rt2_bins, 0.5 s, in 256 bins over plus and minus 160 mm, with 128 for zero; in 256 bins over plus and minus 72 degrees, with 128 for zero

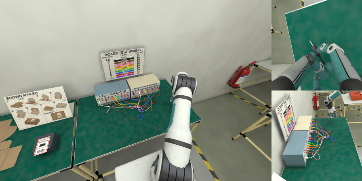R 510 -448 947, -38 -18 -91, 83 38 -42, 39, tips 0 28 100, 12 -3 144, 16 22 109, -16 22 108, -11 -1 143. Base. Camera 21 157 1732, 69 -24 -68, -32 -95 0

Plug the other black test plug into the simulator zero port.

0 155 235 134 132 120 181 191 128 128 128 128 128 128 128 128 128 128 128 128 128 128 128 128 128 128
